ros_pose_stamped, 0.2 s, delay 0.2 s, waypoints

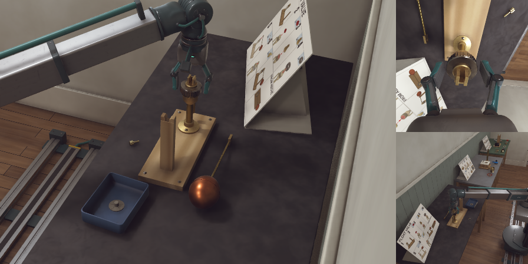R 730 546 155, 0 0 -100, -99 -15 0, 69. Camera 1102 -753 1092, -20 75 -63, 95 30 5
pose: {position: {x: 0.7296, y: 0.5461, z: 0.1549}, orientation: {x: -0.759, y: 0.651, z: 0.000, w: 0.000}}
gripper: {position: 0.0687}

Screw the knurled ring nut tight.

pose: {position: {x: 0.7296, y: 0.5457, z: 0.1555}, orientation: {x: -0.823, y: 0.568, z: 0.000, w: 0.000}}
